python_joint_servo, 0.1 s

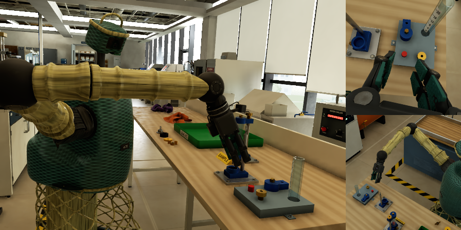R joints 126 51 67 108 109 61 18, 763 -171 965, 34 34 -88, 59 -80 -8, 45. Torso joints 417. Base. Camera 980 -999 1216, -47 87 -16, 87 48 5
arm.servo_j([2.205, 0.895, 1.163, 1.886, 1.894, 1.060, 0.309])
arm.gripper.move(0.045)
torso.move(0.417)
base.move(0.000, 0.000, 0.000)

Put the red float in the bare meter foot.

arm.servo_j([2.141, 0.869, 1.168, 1.870, 1.844, 1.002, 0.196])
